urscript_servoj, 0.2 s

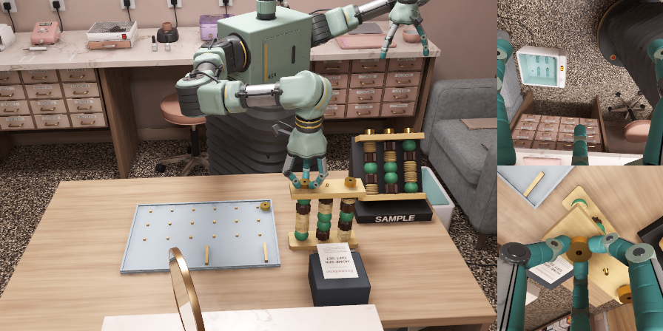R joints 99 47 -87 83 -128 123 102, 552 -323 200, 1 0 -100, 31 95 0, 20, tips 0 -19 146, 16 9 145, -14 9 145. L joints 120 58 -81 118 -115 145 -80, 351 286 339, 0 0 -100, 0 -100 0, 142, tips 0 82 147, 71 -41 147, -71 -41 147. Torso joints 322. Base. Camera 1208 -1007 859, -66 52 -54, 62 78 -2
servoj([1.7204, 0.8171, -1.5180, 1.4453, -2.2417, 2.1554, 1.7759]) # right
rq_move(219) # right
set_thumb([0.000, -0.019, 0.146]) # right
set_index([0.016, 0.009, 0.145]) # right
set_middle([-0.014, 0.009, 0.145]) # right
servoj([2.1004, 1.0110, -1.4164, 2.0608, -2.0136, 2.5275, -1.3953]) # left
rq_move(0) # left
set_thumb([0.000, 0.082, 0.147]) # left
set_index([0.071, -0.041, 0.147]) # left
set_middle([-0.071, -0.041, 0.147]) # left
set_torso([0.322])
set_base([0.000, 0.000, 0.0000])

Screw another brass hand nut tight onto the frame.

servoj([1.7158, 0.8204, -1.5172, 1.4492, -2.2415, 2.1502, 1.7747]) # right
rq_move(226) # right
set_thumb([0.000, 0.009, 0.129]) # right
set_index([-0.017, -0.010, 0.120]) # right
set_middle([0.014, -0.015, 0.120]) # right
servoj([2.1003, 1.0106, -1.4160, 2.0613, -2.0133, 2.5276, -1.3944]) # left
set_base([0.000, 0.000, 0.0004])
